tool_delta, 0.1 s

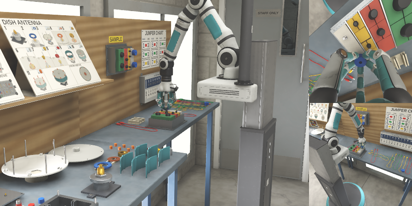R 70 449 2214, 0 100 0, -94 0 35, 26, tips 0 -21 146, 21 -7 146, 12 17 146, -13 18 146, -20 -6 146. Base. Camera 540, 0 19 98, 100 0 0

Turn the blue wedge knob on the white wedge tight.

R500499500500500551485t500505497i492503496m494493496r505493496l509500496
